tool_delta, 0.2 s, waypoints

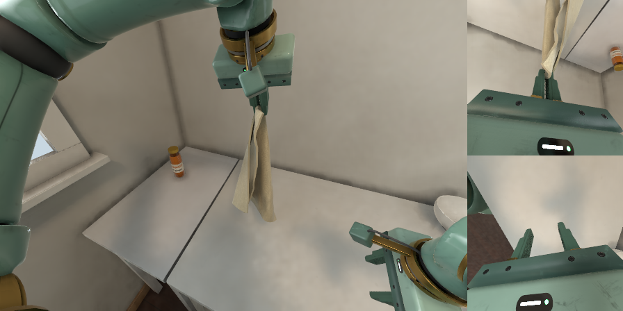R 279 371 106, 9 97 22, 35 -24 90, 50. L 55 109 314, 26 85 46, -94 12 32, 4. Base. Head 22 36. Camera 552, 0 59 81, 100 0 0

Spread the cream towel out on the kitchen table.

R500499499501500500500 L500500500500500500496 B500500500 E500501
